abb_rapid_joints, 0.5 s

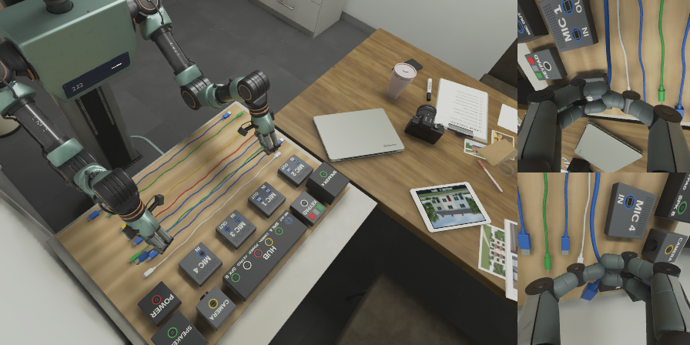R joints 44 -3 90 -2 -113 -13, 648 -214 127, 36 2 -93, 90 24 35, 0, tips 0 -8 130, 12 4 131, -12 4 131. L joints 43 0 92 0 -113 -16, 645 236 126, 37 0 -93, -89 28 -35, 0, tips 0 7 130, 12 -5 131, -12 -4 131. Torso joints 558. Base. Camera 999 -313 1006, -30 44 -84, 74 67 8
T_ROB_R: MoveAbsJ [44.2,-3.0,90.0,-1.6,-113.2,-13.4], vmax, fine, tool0;
T_ROB_R: g_MoveTo 0.0;
T_ROB_R: Set_thumb [0.0,-7.7,129.5];
T_ROB_R: Set_index [11.5,4.4,130.5];
T_ROB_R: Set_middle [-11.5,3.9,130.5];
T_ROB_L: MoveAbsJ [43.2,-0.2,91.7,-0.1,-113.2,-16.0], vmax, fine, tool0;
T_ROB_L: g_MoveTo 0.0;
T_ROB_L: Set_thumb [0.0,7.5,129.7];
T_ROB_L: Set_index [11.5,-4.7,130.9];
T_ROB_L: Set_middle [-11.5,-4.0,130.6];
Set_torso [558.2];
Set_base [0.0,0.0,0.0];

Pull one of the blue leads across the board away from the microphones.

T_ROB_R: MoveAbsJ [42.2,-3.7,94.4,-2.0,-113.1,-14.5], vmax, fine, tool0;
T_ROB_R: g_MoveTo 0.4;
T_ROB_R: Set_thumb [0.0,-2.4,126.2];
T_ROB_R: Set_index [11.5,-0.3,128.4];
T_ROB_R: Set_middle [-11.5,-0.2,128.5];
T_ROB_L: MoveAbsJ [41.6,0.1,95.5,0.0,-113.3,-17.5], vmax, fine, tool0;
T_ROB_L: g_MoveTo 0.4;
T_ROB_L: Set_thumb [0.0,1.4,125.8];
T_ROB_L: Set_index [11.5,0.8,128.0];
T_ROB_L: Set_middle [-11.5,0.6,128.1];
Set_base [-0.1,0.0,0.0];
